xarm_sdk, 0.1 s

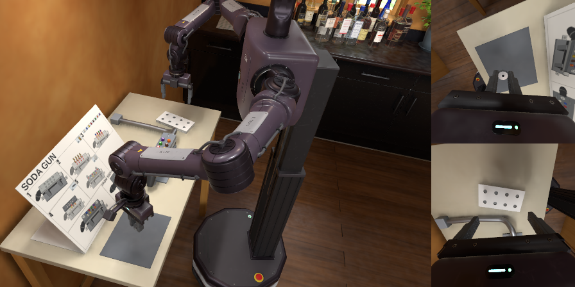R 366 -280 1017, 0 0 -100, -96 27 0, 110. L 458 355 965, 1 0 -100, 77 -64 0, 21. Base. Camera 314 929 1812, -9 -75 -66, -100 5 9
right.set_servo_cartesian([365.7, -280.4, 1017.3, -179.8, 0.1, -105.7])
right.set_gripper_position(848)
left.set_servo_cartesian([457.7, 355.5, 964.8, 179.8, -0.2, 50.0])
left.set_gripper_position(161)
base.move(0.0, 0.0, 0.0)

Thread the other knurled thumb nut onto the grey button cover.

right.set_servo_cartesian([366.0, -280.7, 1017.0, -179.8, 0.1, -105.8])
left.set_servo_cartesian([453.9, 333.2, 996.1, 180.2, 0.1, 59.0])
left.set_gripper_position(3)
